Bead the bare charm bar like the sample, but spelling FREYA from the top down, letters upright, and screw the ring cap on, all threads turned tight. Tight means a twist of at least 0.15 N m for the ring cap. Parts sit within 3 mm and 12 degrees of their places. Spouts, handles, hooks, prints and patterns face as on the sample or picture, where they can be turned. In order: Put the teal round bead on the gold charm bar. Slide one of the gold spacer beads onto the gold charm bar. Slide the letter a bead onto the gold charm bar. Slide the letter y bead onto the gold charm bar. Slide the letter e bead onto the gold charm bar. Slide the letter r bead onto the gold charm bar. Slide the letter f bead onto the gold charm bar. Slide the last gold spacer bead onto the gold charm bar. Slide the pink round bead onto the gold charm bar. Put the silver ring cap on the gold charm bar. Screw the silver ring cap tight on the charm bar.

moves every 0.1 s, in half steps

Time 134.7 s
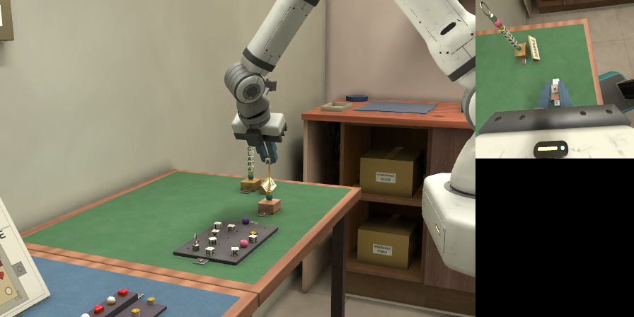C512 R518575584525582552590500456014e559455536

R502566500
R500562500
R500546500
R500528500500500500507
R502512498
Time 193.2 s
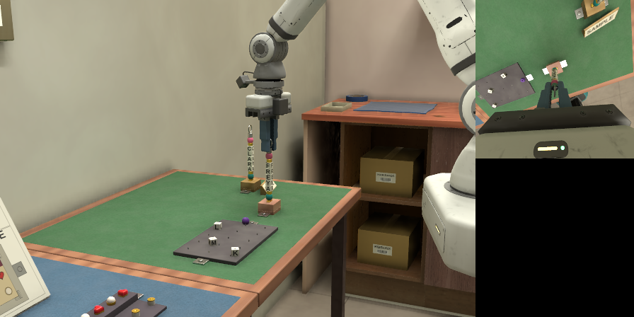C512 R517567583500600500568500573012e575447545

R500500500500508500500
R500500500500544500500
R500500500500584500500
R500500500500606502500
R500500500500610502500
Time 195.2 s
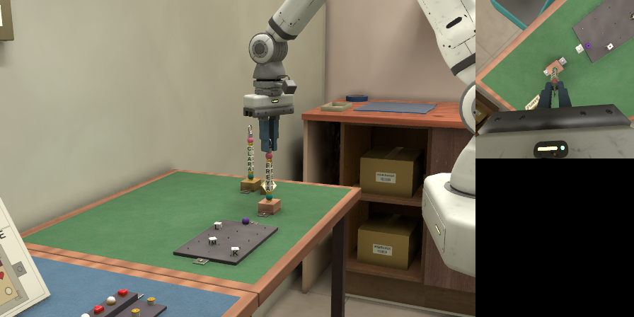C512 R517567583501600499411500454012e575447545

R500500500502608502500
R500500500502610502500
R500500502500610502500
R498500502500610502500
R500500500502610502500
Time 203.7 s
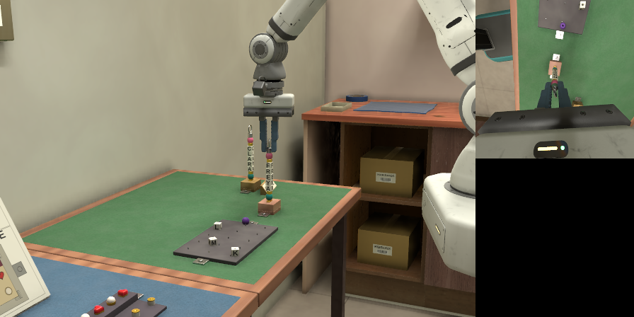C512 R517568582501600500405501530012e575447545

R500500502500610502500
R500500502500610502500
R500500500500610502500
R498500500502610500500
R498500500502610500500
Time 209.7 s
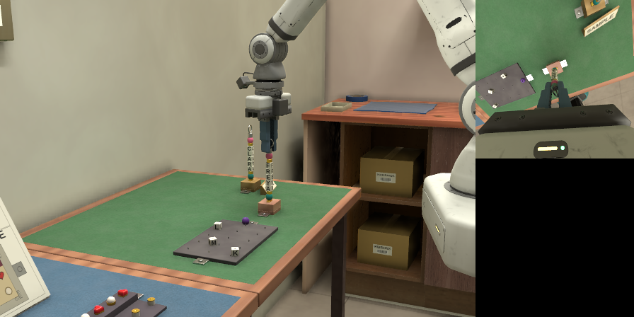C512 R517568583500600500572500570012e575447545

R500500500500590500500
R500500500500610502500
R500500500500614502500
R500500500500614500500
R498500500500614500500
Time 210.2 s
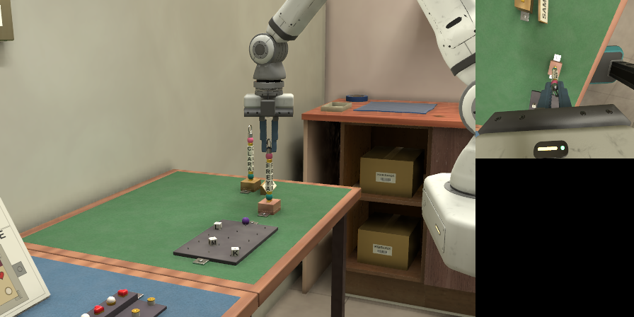C512 R517568583501600500598499478012e575447545

R498500500500614502500
R500500500500614502500
R500500500500614502500
R498500500500614502500
R498500500500614502500
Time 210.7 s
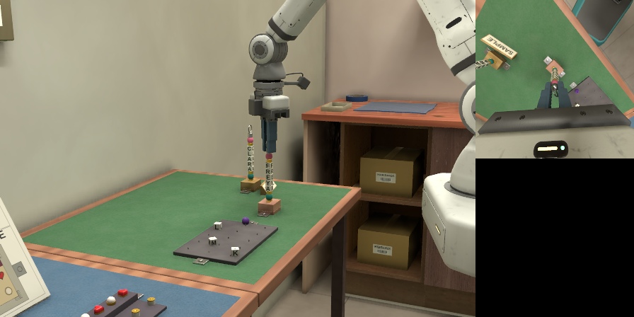C512 R517568583501600500532499405012e575447545

R498500500500614502500
R498500502500614502500
R498500502502614502500
R498500502502616502500
R500500502502616502500
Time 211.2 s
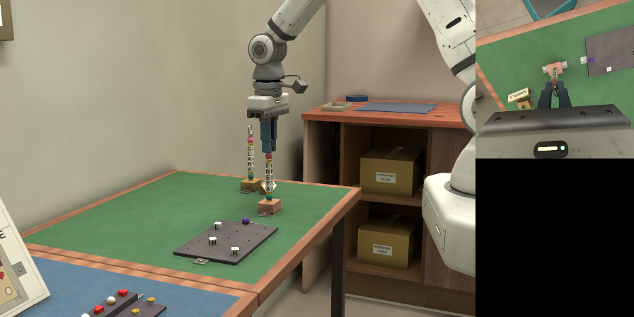C512 R517568582501600499435500424012e574447545

R500500502502614502500
R500500502502614502500
R500500502502616502500
R500500502502616502500
R500500502502616502500
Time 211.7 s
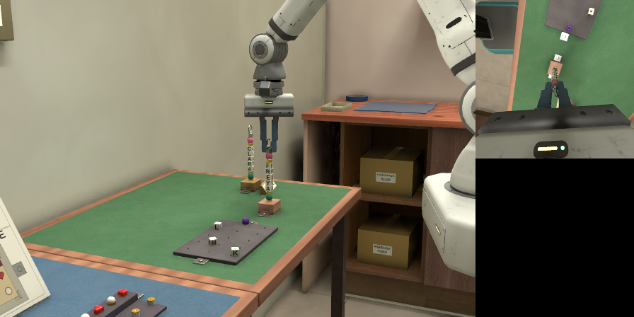C512 R517568582500600499401501516012e575447545

R500500502502616500500
R498500502502616500500
R500500502502606500500
R500500502502568500500
hold
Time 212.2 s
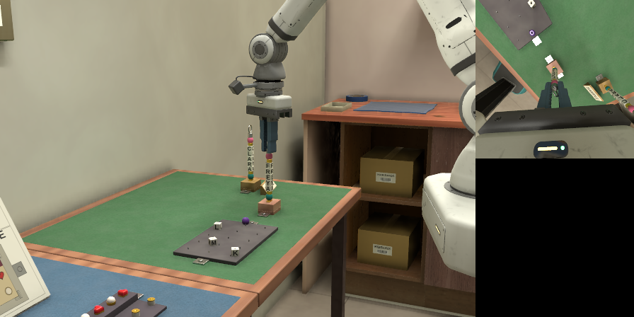C512 R517568582500600499442501582012e575447545

hold
R500500502502504500518
hold
hold
hold
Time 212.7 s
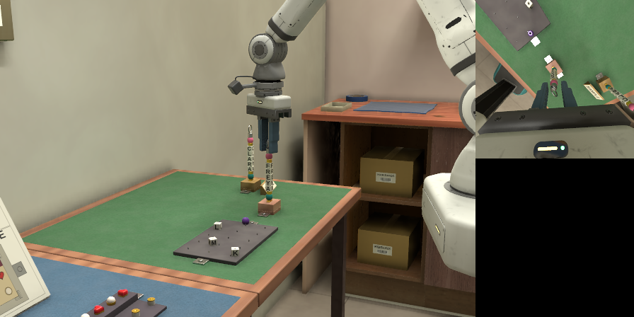C512 R517568583500600500443500582029e575447545

hold
hold
hold
R500490498
R500472498
R502448498
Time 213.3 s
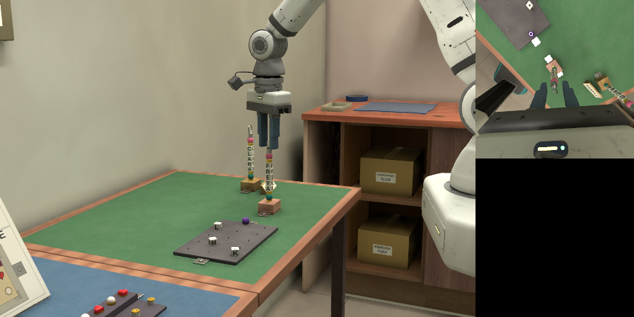C512 R517564582500600500444500583030e576446544

R504430499500500500520
R515422492
R533424478
R540438473
R536456477
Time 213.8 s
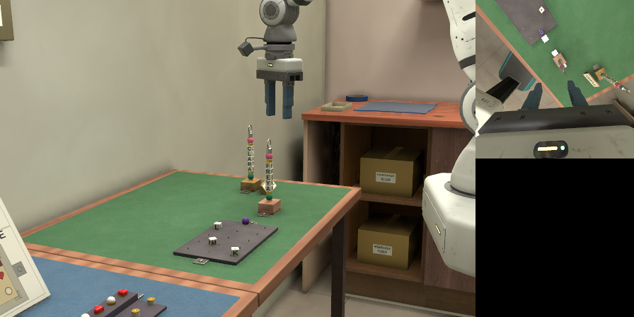C512 R523546578500600500444500583050e588439536

R522476487
hold
R502498498
hold
hold
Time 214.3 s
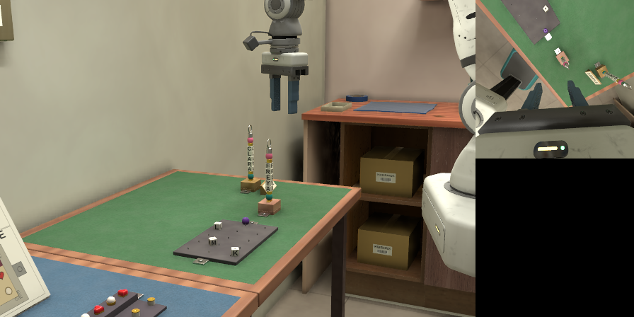C512 R525544577500600500444500583050e592438534

hold
hold
hold
hold
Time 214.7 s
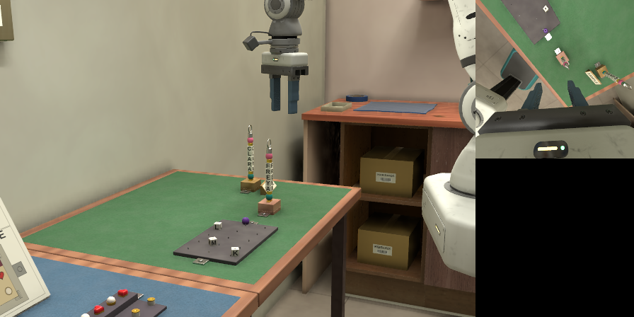C512 R525544577500600500444500583050e592438534

R500500500
hold
hold
hold
R500500500
done
